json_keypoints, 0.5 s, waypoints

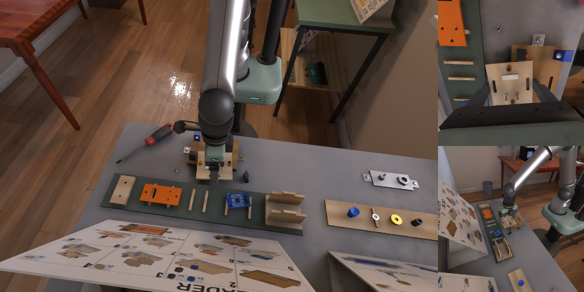R 518 8 788, 0 0 -100, -99 -12 0, 91. Camera 874 52 1359, -59 -6 -80, -14 99 3
{"arm": {"points": [517.4, 7.5, 908.5, 573.1, 14.3, 788.7, 462.8, 1.1, 788.3]}}

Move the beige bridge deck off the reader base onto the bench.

{"arm": {"points": [515.0, 14.1, 933.2, 565.6, 20.3, 813.5, 465.4, 8.3, 813.0]}}
